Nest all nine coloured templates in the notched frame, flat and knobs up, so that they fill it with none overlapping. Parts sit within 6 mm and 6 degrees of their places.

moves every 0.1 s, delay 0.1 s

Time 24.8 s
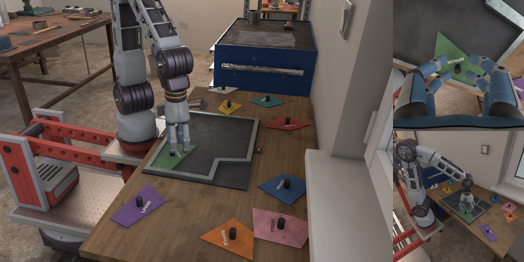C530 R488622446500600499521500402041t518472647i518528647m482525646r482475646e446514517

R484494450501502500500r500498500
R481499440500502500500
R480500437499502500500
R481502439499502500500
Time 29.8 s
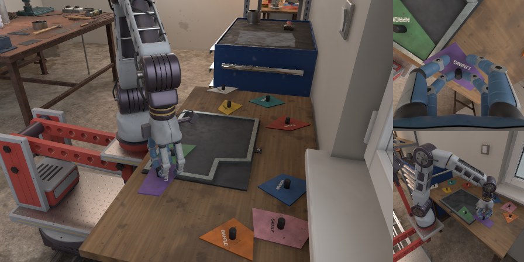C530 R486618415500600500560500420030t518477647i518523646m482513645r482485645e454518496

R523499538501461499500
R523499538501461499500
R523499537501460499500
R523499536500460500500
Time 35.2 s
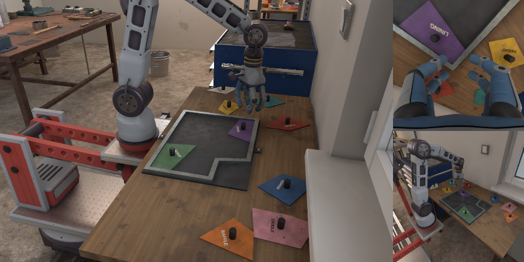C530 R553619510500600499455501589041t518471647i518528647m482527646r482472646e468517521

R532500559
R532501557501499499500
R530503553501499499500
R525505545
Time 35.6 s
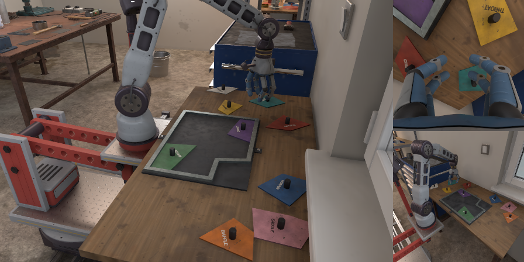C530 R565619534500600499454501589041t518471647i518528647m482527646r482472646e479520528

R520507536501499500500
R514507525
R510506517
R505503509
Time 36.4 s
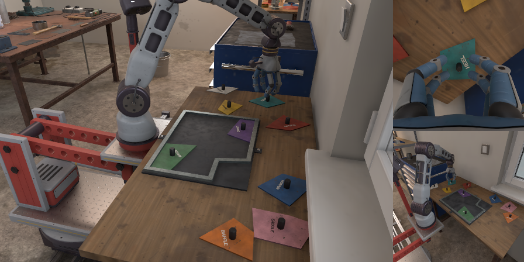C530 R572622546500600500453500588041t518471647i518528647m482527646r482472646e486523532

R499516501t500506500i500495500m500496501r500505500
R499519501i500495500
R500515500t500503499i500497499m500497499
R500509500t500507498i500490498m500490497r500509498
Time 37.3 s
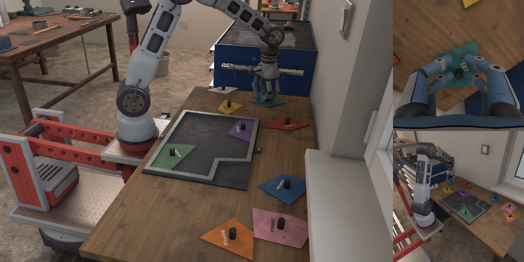C530 R572630546500600500453500588025t518479646i518520646m482519646r482481646e489525533

hold
Rm500492497r500508497
Rm500492497r500508497
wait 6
R500493500
R500486499
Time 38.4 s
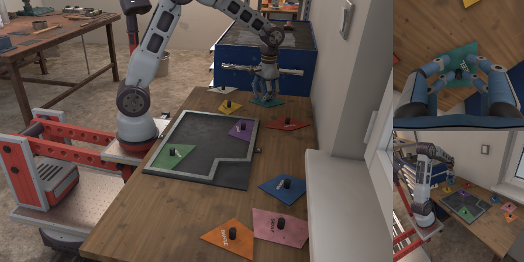C530 R572630546500600500453500588029t518477647i518522647m482514645r482486645e488525533

R498483498
R496485496
R497490497
hold
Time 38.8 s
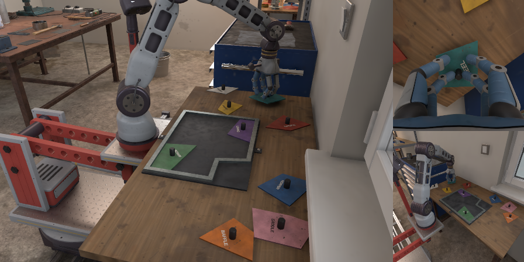C530 R571623545500600500453500588029t518477647i518522647m482514645r482486645e485523532

hold
hold
R496495497
R491490493500501500500
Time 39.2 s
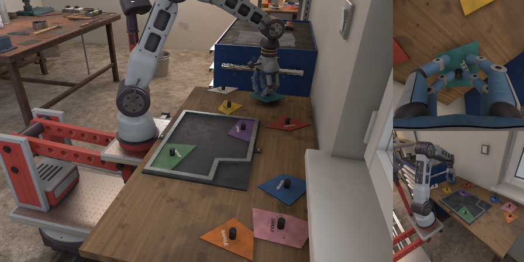C530 R571623545500600500453500588029t518477647i518522647m482514645r482486645e485523532

R485488488500508500500
R482489485500515500500
R479492483500523500500
R478496483500530500500
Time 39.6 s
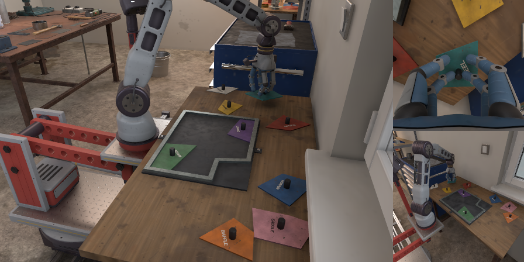C530 R565618540500600500466500594029t518477647i518522647m482514645r482486645e477519529

R477498483500534501500
R477499483500536501500
R477499482499537500500
R478499482499538500500
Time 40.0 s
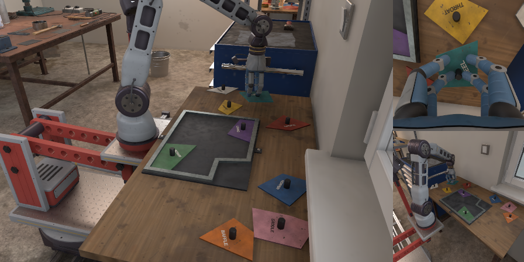C530 R555618533500600501515499599029t518477647i518522647m482514645r482486645e468517526

R479499482500538500500
R480500482500537500500
R480499482500537500500
R480499481500537501500
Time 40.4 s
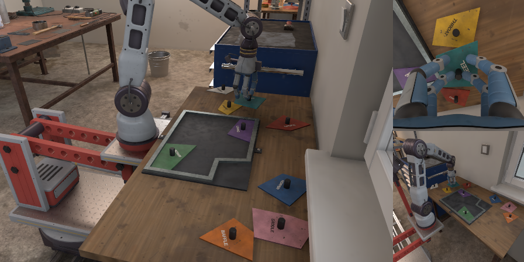C530 R546618525501600500564499577029t518477647i518522647m482514645r482486645e460515525

R481499480499538501500
R482499479499538501500
R482500479500537500500
R482499478500537500500
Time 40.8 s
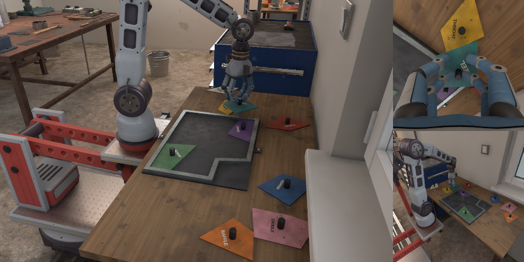C530 R539618516500600500595500532029t518477647i518522647m482514645r482486645e453514524

R483500478499537500500
R483499477499537500500
R484501478499535500500
R485502479500532501500
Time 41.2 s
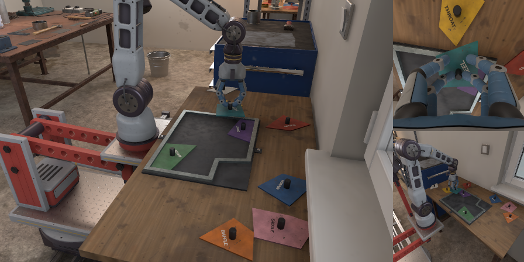C530 R531618507501600500598500480029t518477647i518522647m482514645r482486645e447514524

R487507482500527501500
R489511485499521500500
R493514491499512500500
R497514496500506500500
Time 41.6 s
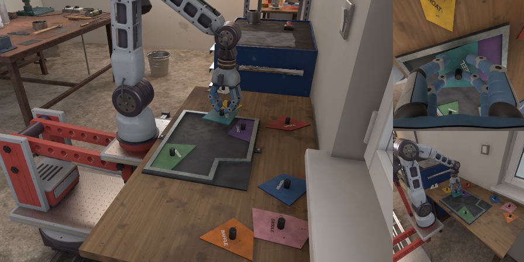C530 R526621500500600500585500447029t518477647i518522647m482514645r482486645e447514523

R500509499
hold
hold
hold
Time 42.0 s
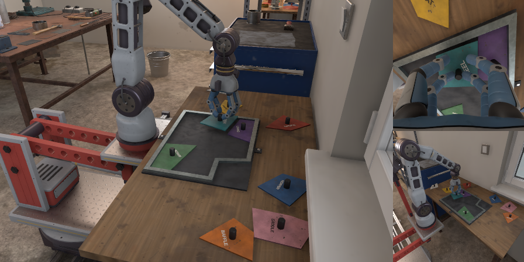C530 R526624499500600500583500444029t518477647i518522647m482514645r482486645e448514523

hold
R501501501499499500500
R502504501499498500500
R502507501
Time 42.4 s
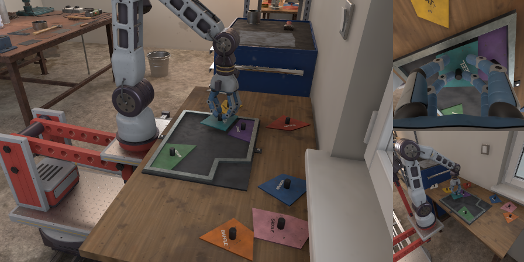C530 R526625500500600500583500445029t518477647i518522647m482514645r482486645e449514523

R501509500
R500508500
R500505500
R501502501
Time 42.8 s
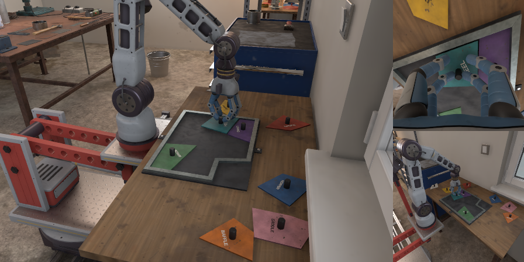C530 R527628500500600500584500446029t518477647i518522647m482514645r482486645e451514522

R503501501
R502500501
hold
hold
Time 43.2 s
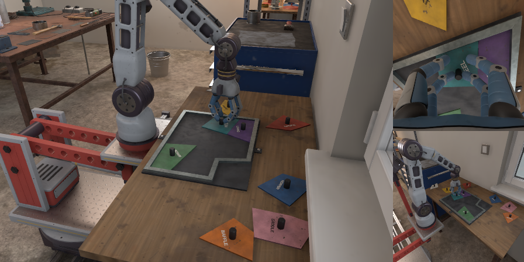C530 R527628500500600500584500446029t518477647i518522647m482514645r482486645e451514522

hold
Rm500496499r500504499
Rm500499500r500501500
Rt500499500m500501500r500499500
R500499500i500501500
Rt500498500i500502500m500501500r500499500
R500497500501500500500t500498500i500503500m500501500r500499500
R500491500t500495500i500506500m500505500r500495500
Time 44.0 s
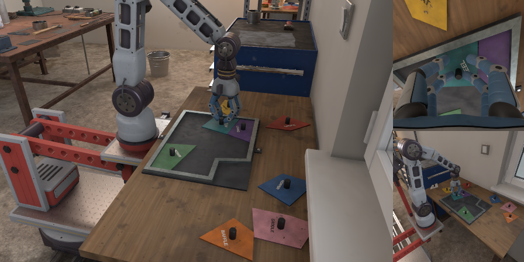C530 R527628500500600500584500446032t518475647i518523647m482515645r482484645e451514522

R502484500500500500500m500510501r500490501
R512479501t500498500i500503500m500510501r500490501
R525479501500499500500m500508501
R543487502500498500500
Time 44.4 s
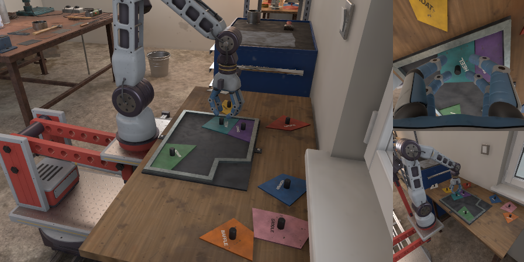C530 R531621500500600500584500446041t518471647i518528647m482525646r482475646e451514522

R558495503500498500500r500498500
R567500504500497500500
R569501504500497500500
R567502504500497500500
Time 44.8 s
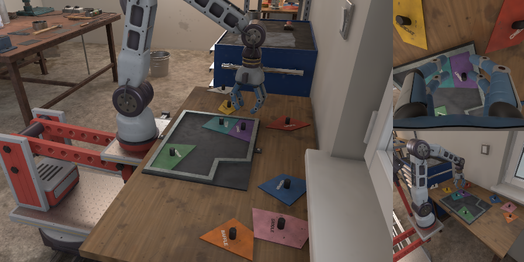C530 R555618502500600500586500449041t518472647i518528647m482527646r482472646e474519519

R564502504
R555504503500498499500
R545508503
R531508501
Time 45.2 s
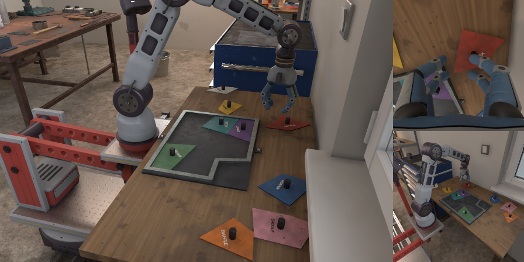C530 R579620503499600500588501452041t518472647i518528647m482527646r482472646e494527517

R520507501
R510503500
hold
hold
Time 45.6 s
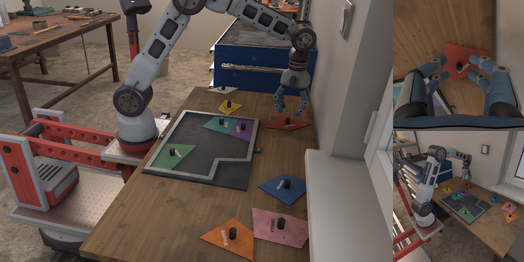C530 R587622504500600500588500452041t518472647i518528647m482527646r482472646e499530517

hold
R500508500t500503500i500498500m500499500r500501500
R500517501t500506500i500495500m500496500r500505500
R500520501i500495500
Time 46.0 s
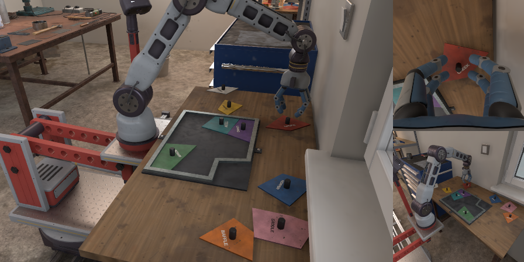C530 R587625504500600500588500452036t518475647i518527647m482526646r482474646e499531517

R500516500i500495500m500496500r500504500
R500509500t500505499i500494499m500494499r500505499
R500504500t500501500i500499500m500499500r500501500
R500500500
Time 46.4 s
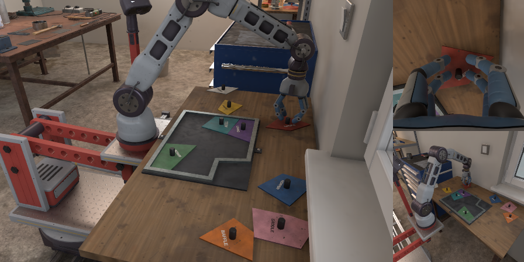C530 R587630504500600500588500452026t518479647i518521646m482521646r482479646e501532517

hold
Rt500498500m500497501r500503501
Ri500501500m500493498r500507498
Rm500492498r500508498
Rm500492497r500508497
Rm500494498r500507498
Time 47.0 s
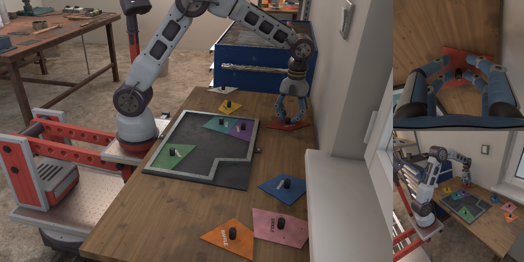C530 R587630504500600500588500452030t518477647i518523647m482516645r482485645e501532517

Rm500494498r500507498
Rm500493498
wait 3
R500493500m500494498
R499486500
R497482500
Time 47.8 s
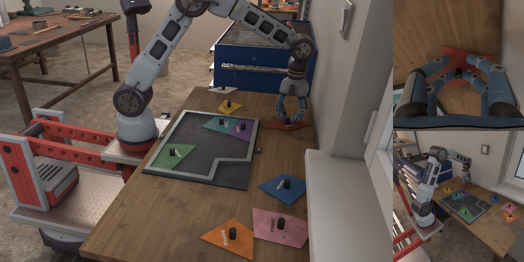C530 R587628504500600500588500452030t518477647i518523647m482514645r482486645e500531517

R495484500
R496490500
R498496500
hold
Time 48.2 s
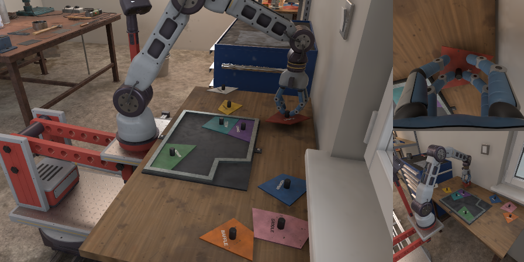C530 R585623504500600500588500452030t518477647i518523647m482514645r482486645e497529517

hold
R495495500
R488490500500499500500
R477486501500498500500
